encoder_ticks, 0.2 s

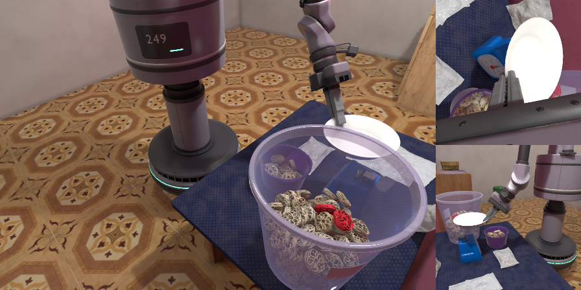R joints -72 80 90 -125 38 65, 316 469 226, 58 21 -78, 74 27 62, 2. Torso joints 60. Camera 899 174 654, -76 -5 -65, -1 100 -7
1227,2953,3076,624,2485,2786,2,60

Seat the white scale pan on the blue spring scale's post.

1276,2946,3051,536,2448,2774,0,60
